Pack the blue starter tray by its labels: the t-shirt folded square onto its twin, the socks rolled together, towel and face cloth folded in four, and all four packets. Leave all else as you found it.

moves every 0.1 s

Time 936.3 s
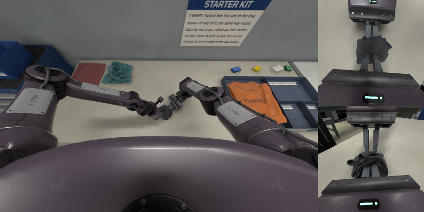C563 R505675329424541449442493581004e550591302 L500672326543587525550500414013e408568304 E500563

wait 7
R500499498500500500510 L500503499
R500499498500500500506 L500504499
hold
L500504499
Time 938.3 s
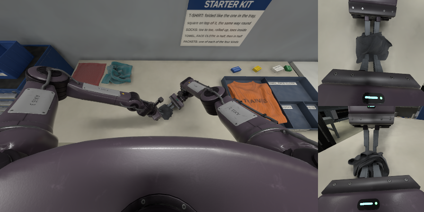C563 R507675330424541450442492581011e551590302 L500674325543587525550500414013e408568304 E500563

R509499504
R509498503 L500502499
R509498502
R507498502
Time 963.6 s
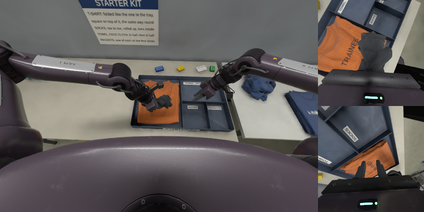C563 R547634332454589498457476413031e619547275 L497634320545588514530500405018e397544301 E500563

B499466501
B499471501
B500475501
B500479500
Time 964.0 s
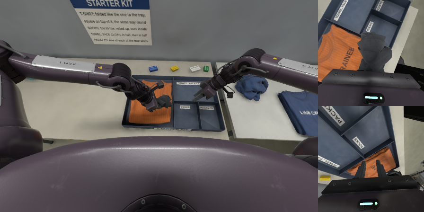C563 R546634332454589498457476413031e618547275 L497634320545588515530500405018e396544301 E500563

B499483500
B499488500
B500492500
hold
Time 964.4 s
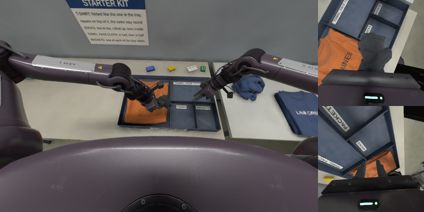C563 R546634332454589498457476413031e618547275 L497634320545588515530500405018e396544301 E500563

hold
hold
hold
hold
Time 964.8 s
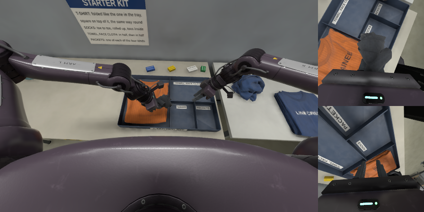C563 R547634332455589498457476413031e619547275 L498634320545588514530500405018e398544301 E500563

hold
R504499496501498500500 L507500497502502500500
R507500493503496501500 L515502496504504501500
R512501490505493502500 L523504495506507502500
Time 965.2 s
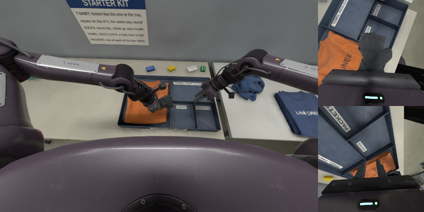C563 R548634331454589498459477412031e620547273 L500634320545588515528502404018e401545303 E500563

R517502487506491502500 L529507494507509502500
R518503486506491502500 L530510493508509502500
R517504486506491502500 L528512493508509502500
R515505485506490502500 L524513494508509502492
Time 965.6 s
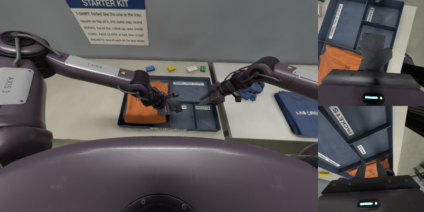C563 R555635326452587500471484406031e624548263 L512638318544588519516513402018e414547310 E500563

R513506485506490502500 L521515494507508502500
R513507486506490502500 L519518494506506502500
R513508486506490502500 L518521495505505502500
R513511485506490502500 L516525495505505502500e529513503
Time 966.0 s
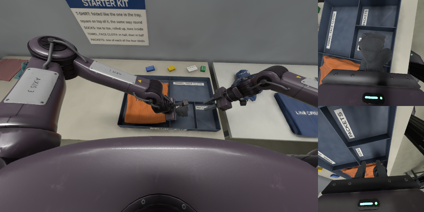C563 R563639320448586500488493401031e626549256 L523647316543587523504524403017e426553313 E500563

R513512485505491502500 L514527495505505502500
R510510488504492502500 L510523496504504502500
R506507491504494501500 L506517497502503501500
R502504495 L502509498501502500500
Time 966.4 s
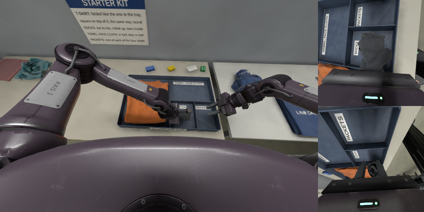C563 R567643315446584499501500400031e626550251 L528657314542587525497529404017e435557314 E500563

hold
L499499499501500500500
hold
hold
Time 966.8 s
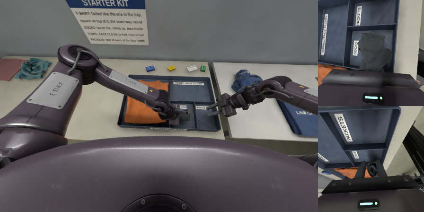C563 R567644315446584500501500400031e627550251 L528658314542587526497530405017e436558314 E500563

hold
hold
hold
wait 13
L499502499
